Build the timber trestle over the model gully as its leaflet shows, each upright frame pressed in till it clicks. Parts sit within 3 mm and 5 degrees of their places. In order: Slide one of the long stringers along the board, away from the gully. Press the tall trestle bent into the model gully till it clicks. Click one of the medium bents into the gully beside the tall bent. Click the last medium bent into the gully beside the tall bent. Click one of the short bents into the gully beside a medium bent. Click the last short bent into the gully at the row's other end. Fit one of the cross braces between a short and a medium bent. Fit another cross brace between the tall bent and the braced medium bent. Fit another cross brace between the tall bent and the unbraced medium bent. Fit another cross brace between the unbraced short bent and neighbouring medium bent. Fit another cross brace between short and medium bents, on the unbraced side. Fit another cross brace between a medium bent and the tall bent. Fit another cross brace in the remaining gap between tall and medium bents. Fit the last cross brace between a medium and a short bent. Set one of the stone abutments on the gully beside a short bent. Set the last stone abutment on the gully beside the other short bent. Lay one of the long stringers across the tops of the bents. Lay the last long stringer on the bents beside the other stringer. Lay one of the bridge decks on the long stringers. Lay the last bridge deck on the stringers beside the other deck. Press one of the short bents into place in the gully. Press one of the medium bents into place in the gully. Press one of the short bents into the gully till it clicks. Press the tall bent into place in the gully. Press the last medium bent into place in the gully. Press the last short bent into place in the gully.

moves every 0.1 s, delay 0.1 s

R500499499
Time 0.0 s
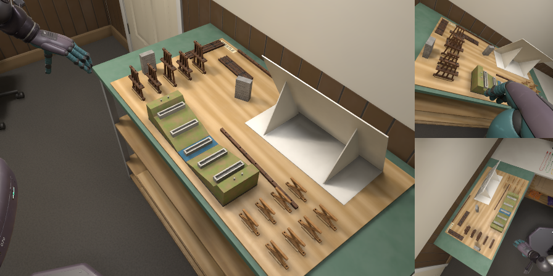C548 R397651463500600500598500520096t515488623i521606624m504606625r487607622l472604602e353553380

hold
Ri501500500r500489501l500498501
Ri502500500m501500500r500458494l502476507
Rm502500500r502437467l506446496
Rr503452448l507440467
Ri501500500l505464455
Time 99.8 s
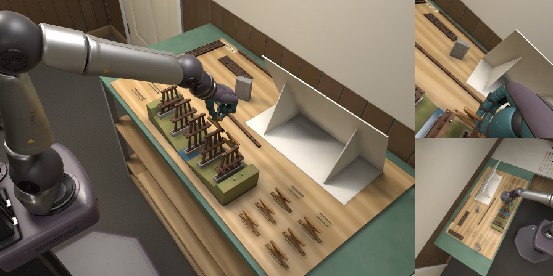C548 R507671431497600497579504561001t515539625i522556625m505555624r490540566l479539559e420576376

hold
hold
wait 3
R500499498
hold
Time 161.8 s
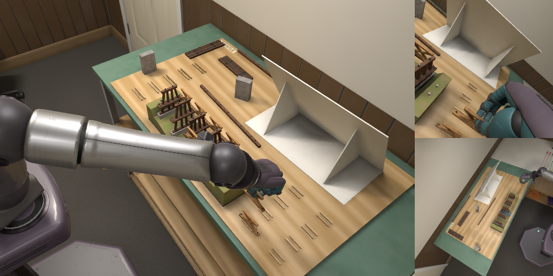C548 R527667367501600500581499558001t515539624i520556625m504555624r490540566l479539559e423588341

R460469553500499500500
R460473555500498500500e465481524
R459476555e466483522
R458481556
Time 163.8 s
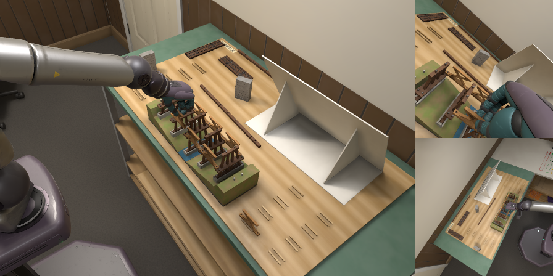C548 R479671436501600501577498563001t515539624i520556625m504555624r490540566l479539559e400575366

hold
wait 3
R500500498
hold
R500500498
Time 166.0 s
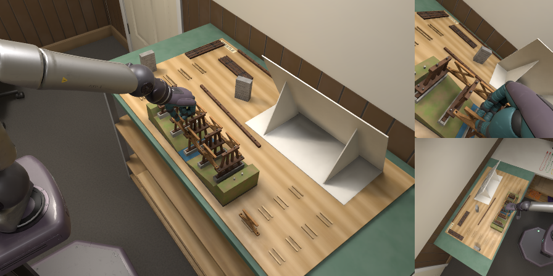C548 R479676435500600503577498563001t515539624i520556625m504555624r490540566l479539559e404576365

hold
R499500499
hold
hold
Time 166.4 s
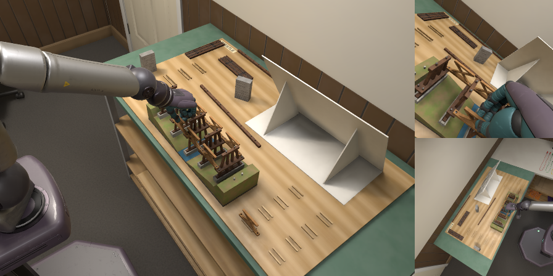C548 R479677435499600505577498563001t515539624i520556625m504555624r490540566l479539559e405577364

hold
Rt499502500i500496499m500496499
Rt500501500i500499500m500499500
Rt500499500i500501500m500501500
R500497499t500498499i500504500m500504500
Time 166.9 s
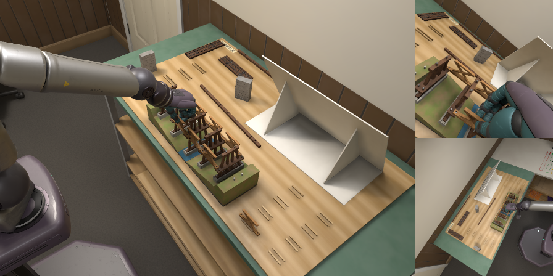C548 R479677435499600505577498563003t515537625i520556625m504555624r490540566l479539559e405577364

R500488498t500496499i499506500m500506500
R502477496t500491500i501508500m501509501
R507464487t500493500i502505500m501505501
R515456477i503502500m502502501
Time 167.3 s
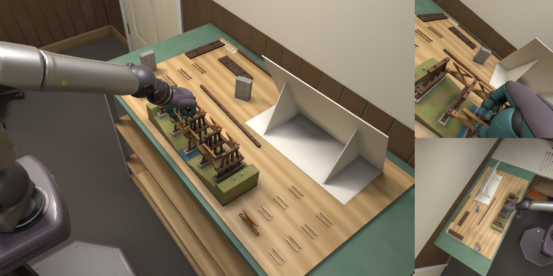C548 R480674435499600505578498563014t515533624i520563625m504562624r490540566l479539559e403576364

R524458464500501500500m501500501
R532466454499501500500m501501500e495500485
R537478447499502500500i501500500e505503483
R540488443
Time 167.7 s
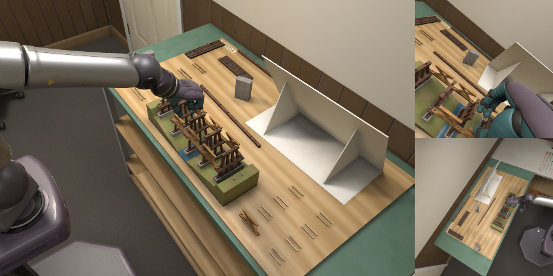C548 R486661425499600504578498563020t515529624i523565625m506564625r490540566l479539559e398575360

R541497442499502500500
R540505442
R539513443498502500500
R539519443
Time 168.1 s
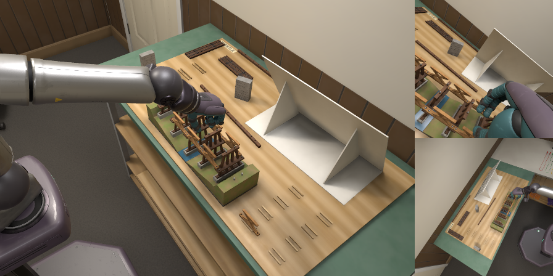C548 R499659407499600503579499561021t515529624i524565625m506565625r490540566l479539559e404577354

R538525445498502499500
R537530447
R535535449499502499500
R534538451
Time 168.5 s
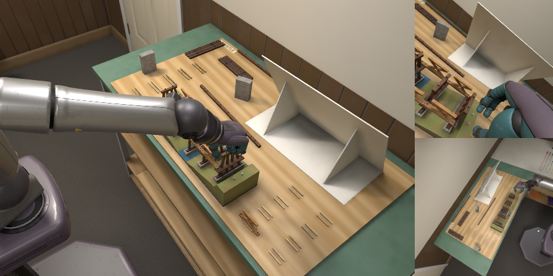C548 R512666389499600502580500560021t515529624i524565625m506565625r490540566l479539559e413582346

R532541452499502499500
R530542455
R526541461499502500500
R520538470
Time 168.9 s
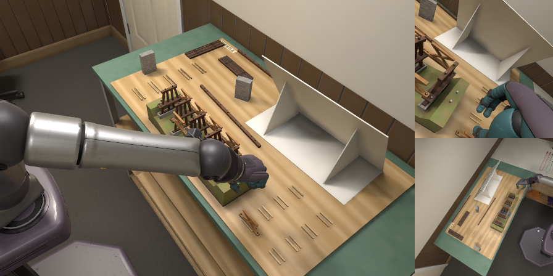C548 R523679373500600501581500558021t515529624i524565625m506565625r490540566l479539559e424590337

R514534480499501499500
R508530488
R503520494
hold
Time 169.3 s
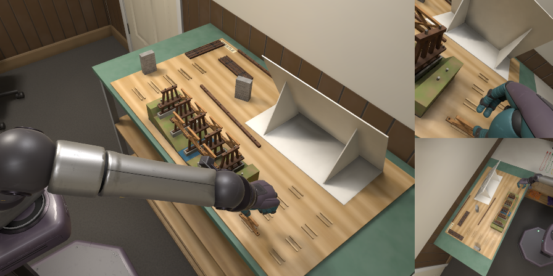C548 R529691365500600500582500557021t515529624i524565625m506565625r490540566l479539559e432598332

hold
R498500500500500500500
hold
R499499500
hold
R499503500
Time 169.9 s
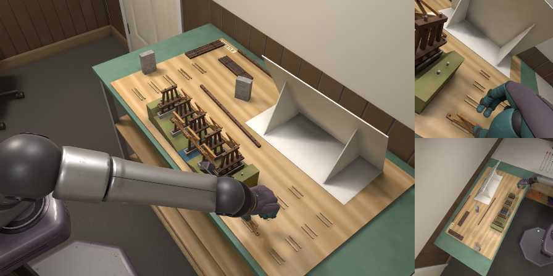C548 R529694364500600500582500557021t515529624i524565625m506565625r490540566l479539559e433599331

R498510500
R498516500
R498518500
R498515500
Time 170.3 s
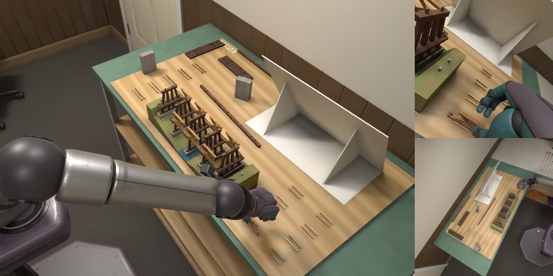C548 R529697364500600500582500557021t515529624i524565625m506565625r490540566l479539559e434600330

R498509500
hold
hold
hold
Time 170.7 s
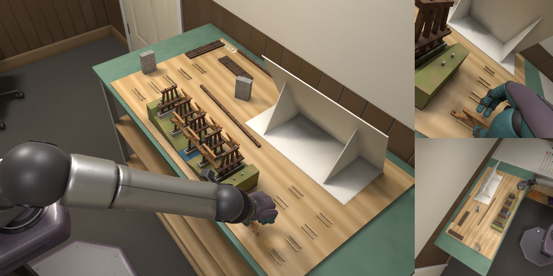C548 R529701364500600500582500557021t515529624i524565625m506565625r490540566l479539559e435602330

hold
hold
hold
hold
R498499501
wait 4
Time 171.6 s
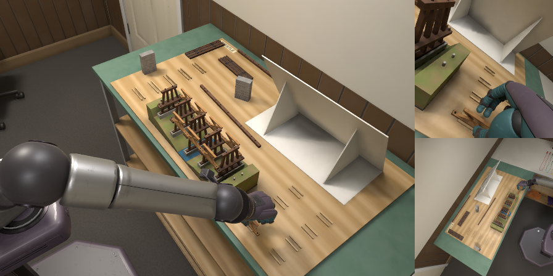C548 R529701365500600500582500557021t515529624i524565625m506565625r490540566l479539559e435602330

Rt500505501i498497500m499497500
hold
Rt500506500m499496500
Rt501508499i499497500m499496500
Rt501507499i500497500m499496499
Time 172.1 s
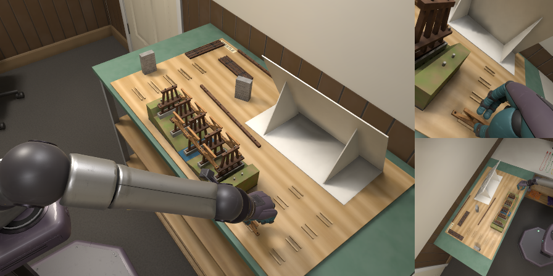C548 R529701365500600500582500557012t515535625i522562625m505561625r490540566l479539559e435602330

Rt501505499i500496499m499495498
Ri500495499m500495499
Rt500503499m500495499
Rt500506498i499496499m500495498
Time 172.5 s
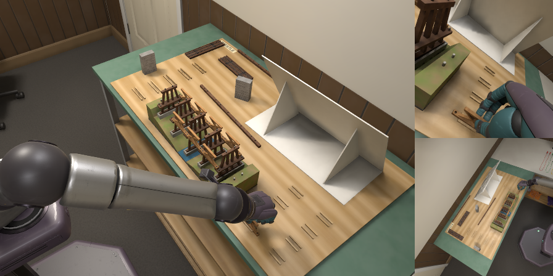C548 R529701365500600500582500557004t516539624i522558625m504557624r490540566l479539559e435602330

Rt500509497i499495498m500494497
Rt500511497
Rt500511497i499495499m500494497
Rt500512496i500495499
hold
R499494500
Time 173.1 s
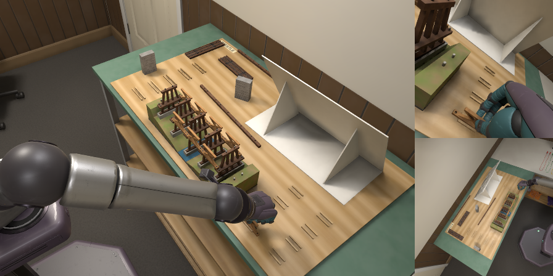C548 R529701365500600500582500557002t515539625i521556625m503556624r490540566l479539559e435602330

R499486500
R499478500
R499474500
R499477500
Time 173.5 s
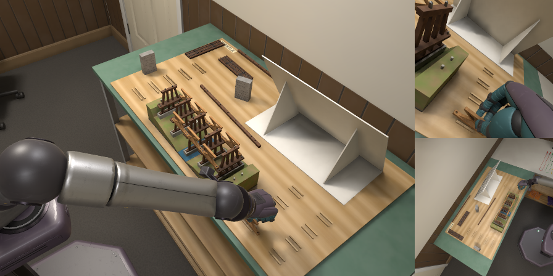C548 R529697365500600500582500557001t515540624i521557625m503555624r490540566l479539559e434601330

R499485500499500500500
hold
hold
hold
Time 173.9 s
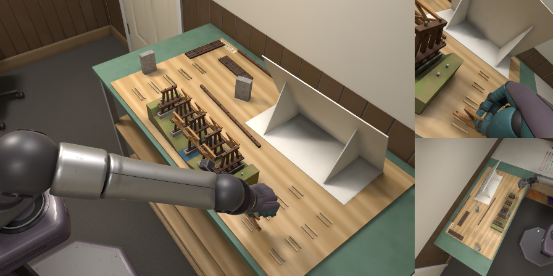C548 R529692364500600499582500557001t515540624i521557625m503555624r490540566l479539559e432598332

hold
R498488500
R498476500e491493500
R497457503
R494445507
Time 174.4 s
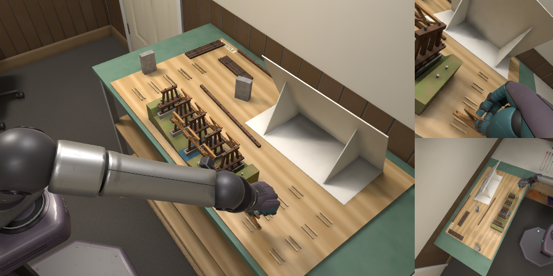C548 R529689364500600499582501557001t515540624i521557625m503555624r490540566l479539559e431597332

R487439516500499500500
R480440526
R471448538501498500500
R465458546
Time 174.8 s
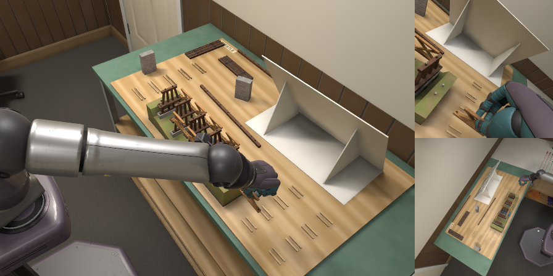C548 R527673367500600499582501558001t515540624i521557625m503555624r490540566l479539559e423590337

R461468552
R459475556500499500500
R458480557
R457482558500498500500
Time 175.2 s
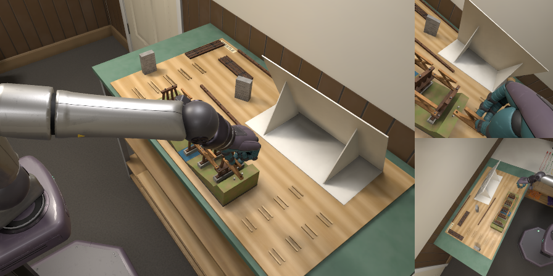C548 R515659385500600500581500559001t515540624i521557625m503555624r490540566l479539559e412581346

R457484558
R457486558
R457488558501499501500
R457491558501498501500
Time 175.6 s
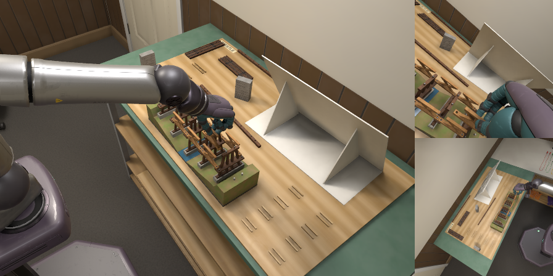C548 R501654404500600499580500560001t515540624i521557625m503555624r490540566l479539559e402576355

R456493558
R457495558500498500500
R456497559
R457500558501498500500
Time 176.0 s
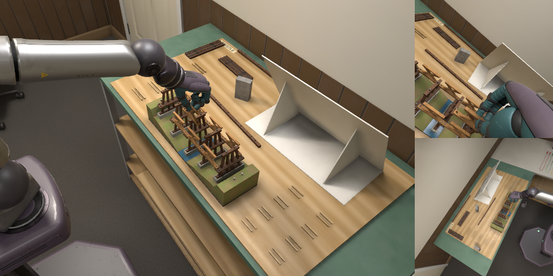C548 R487651423500600500579500561001t515540624i521557625m503555624r490540566l479539559e394575361

R458507556501498500500
R461515552501498500500
R468523543
R476530532e520503507
